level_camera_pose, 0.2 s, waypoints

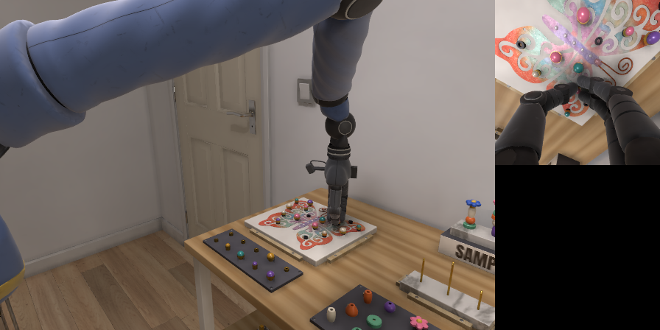R 231 469 914, 0 100 0, 32 0 95, 0, tips 0 -11 175, 15 8 177, -15 12 178. Camera 512, -1 32 95, 100 4 0
R558617478500600500532500595000t500500500i500500500m500500500

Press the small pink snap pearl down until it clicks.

R556614478499600500532500595000
